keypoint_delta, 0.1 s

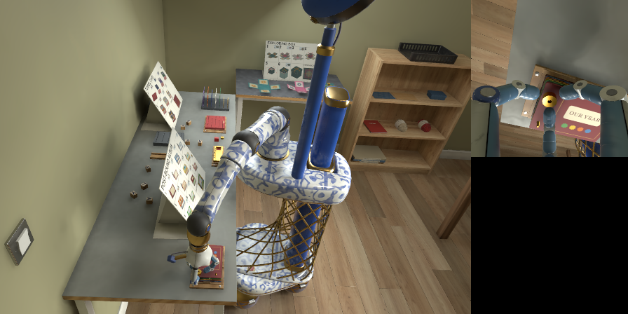R -59 1021 707, 1 100 1, 19 -1 98, 32, tips 0 -24 132, 21 12 132, -21 12 132. Base. Camera 1060, 4 59 81, 100 -7 0

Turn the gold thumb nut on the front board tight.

R500498500503500495496500505t500500500i500500500m500500500
